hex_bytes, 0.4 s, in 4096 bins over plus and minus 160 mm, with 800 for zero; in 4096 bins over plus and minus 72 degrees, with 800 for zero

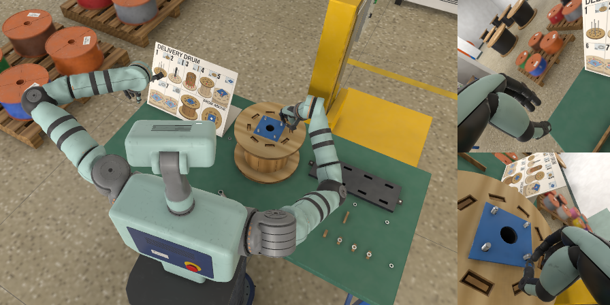R 205 1071 878, 0 100 -1, -52 1 85, 5, tips 14 26 91, 15 50 92, 5 37 58. L -351 941 902, 0 100 0, 72 0 -69, 27, tips 13 -20 104, 18 -59 105, 3 -59 105. Base. Camera 1289, -1 82 57, 100 1 0

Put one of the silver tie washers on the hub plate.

7D58EE8047F97F781EFC78008008008008008008008008007FF7FC802800800800AB9800800800800800800800800800800800800
